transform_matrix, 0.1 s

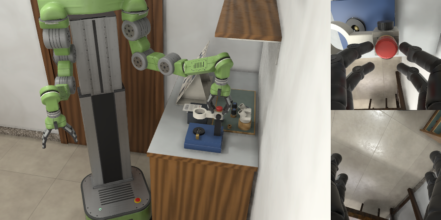R 373 -267 124, 0 0 -100, 0 100 0, 126, tips 18 -74 147, 18 74 147, -18 74 147, -18 -74 147. L 494 497 222, 0 0 -100, 56 83 0, 38, tips 19 27 146, 18 -27 147, -18 -26 147, -18 27 146. Base. Camera 1801 -172 1155, -80 24 -54, 30 95 -1
right matrix: -1.000 0.000 -0.001 0.373 0.000 1.000 0.000 -0.267 0.001 0.000 -1.000 0.124; gripper: 0.126; thumb: 0.018 -0.074 0.147; index: 0.018 0.074 0.147; middle: -0.018 0.074 0.147; ring: -0.018 -0.074 0.147
left matrix: -0.829 0.559 0.003 0.494 0.559 0.829 -0.002 0.497 -0.003 0.000 -1.000 0.222; gripper: 0.038; thumb: 0.019 0.027 0.146; index: 0.018 -0.027 0.147; middle: -0.018 -0.026 0.147; ring: -0.018 0.027 0.146
base: 0.000 0.000 0.000

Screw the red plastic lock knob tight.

right matrix: -1.000 0.000 -0.002 0.372 0.000 1.000 0.000 -0.267 0.002 0.000 -1.000 0.124
left matrix: -0.989 0.148 0.002 0.496 0.148 0.989 -0.002 0.504 -0.003 -0.001 -1.000 0.222; middle: -0.018 -0.027 0.147; ring: -0.018 0.026 0.146
